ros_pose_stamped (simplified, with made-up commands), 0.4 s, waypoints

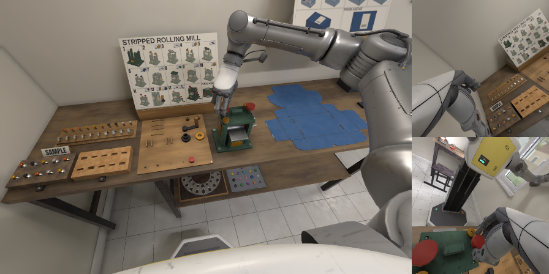R 570 -152 198, 1 1 -100, -79 61 0, 29, tips 15 27 134, 25 74 135, 6 72 136, -11 44 71. L 435 517 445, 0 0 -100, -100 0 0, 104, tips 9 10 133, 25 -112 135, 6 -113 135, -11 -113 131. Base. Head -9 51. Camera 130 -10 598, 61 -10 -78, -16 -99 0
right_pose: {position: {x: 0.5699, y: -0.1518, z: 0.1983}, orientation: {x: -0.441, y: 0.897, z: 0.001, w: 0.008}}
right_gripper: {position: 0.0293}
right_thumb: {thumb_x: 0.0148, thumb_y: 0.0275, thumb_z: 0.1340}
right_index: {index_x: 0.0254, index_y: 0.0735, index_z: 0.1355}
right_middle: {middle_x: 0.0064, middle_y: 0.0724, middle_z: 0.1356}
right_ring: {ring_x: -0.0106, ring_y: 0.0437, ring_z: 0.0714}
left_pose: {position: {x: 0.4354, y: 0.5170, z: 0.4448}, orientation: {x: 0.707, y: -0.707, z: 0.000, w: 0.001}}
left_gripper: {position: 0.1037}
left_thumb: {thumb_x: 0.0088, thumb_y: 0.0099, thumb_z: 0.1331}
left_index: {index_x: 0.0249, index_y: -0.1125, index_z: 0.1348}
left_middle: {middle_x: 0.0065, middle_y: -0.1125, middle_z: 0.1353}
left_ring: {ring_x: -0.0114, ring_y: -0.1133, ring_z: 0.1313}
base: {forward: 0.0000, left: 0.0000, turn_left: 0.000}
head: {pan: -0.158, tilt: 0.896}

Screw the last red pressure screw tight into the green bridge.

right_pose: {position: {x: 0.5693, y: -0.1509, z: 0.1984}, orientation: {x: -0.584, y: 0.811, z: -0.003, w: -0.001}}
right_gripper: {position: 0.0114}
right_thumb: {thumb_x: 0.0169, thumb_y: 0.0501, thumb_z: 0.1271}
right_index: {index_x: 0.0243, index_y: 0.0623, index_z: 0.1325}
right_middle: {middle_x: 0.0063, middle_y: 0.0619, middle_z: 0.1314}
right_ring: {ring_x: -0.0106, ring_y: 0.0437, ring_z: 0.0684}
left_pose: {position: {x: 0.4352, y: 0.5177, z: 0.4448}, orientation: {x: 0.707, y: -0.707, z: 0.000, w: 0.002}}
base: {forward: 0.0000, left: -0.0001, turn_left: 0.000}
